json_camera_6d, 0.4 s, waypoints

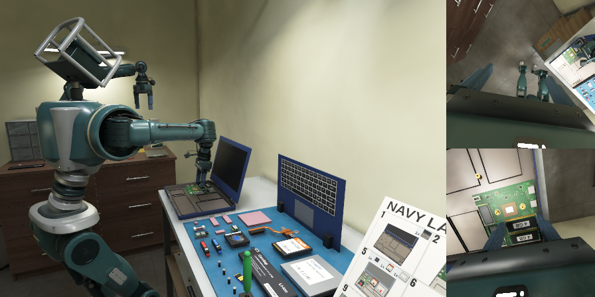R -118 173 1333, -16 98 16, -37 -20 91, 65. L -434 -227 1432, 1 98 21, 78 13 -61, 110. Base. Camera 490, -1 -98 -21
{"right": {"position": [-0.118, 0.173, 1.333], "rotation": [-0.917, -0.084, -0.391, -0.368, -0.204, 0.907], "gripper": 0.065}, "left": {"position": [-0.434, -0.227, 1.432], "rotation": [0.628, -0.171, 0.759, 0.778, 0.131, -0.614], "gripper": 0.110}, "base": [0.000, 0.000, 0.000]}

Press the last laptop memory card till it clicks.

{"right": {"position": [-0.117, 0.171, 1.333], "rotation": [-0.917, -0.084, -0.391, -0.368, -0.205, 0.907], "gripper": 0.036}, "left": {"position": [-0.434, -0.227, 1.432], "rotation": [0.628, -0.171, 0.759, 0.778, 0.131, -0.614], "gripper": 0.110}, "base": [0.000, 0.000, 0.000]}
